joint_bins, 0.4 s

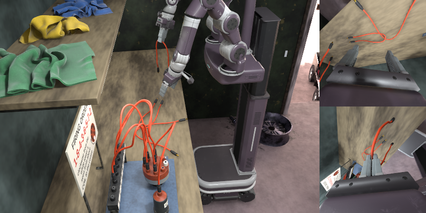R joints -12 -10 22 116 16 32 -125, 401 -84 1208, 32 22 -92, -75 -53 -39, 6. L joints 20 19 9 133 -107 -21 50, 391 229 1069, 30 -25 -92, 65 76 1, 80. Torso joints 825. Base. Camera 431 1428 1831, 0 -81 -58, -100 4 -6

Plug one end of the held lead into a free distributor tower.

126 128 128 128 126 128 131 1 129 129 128 127 127 127 128 217 128 127 54 128
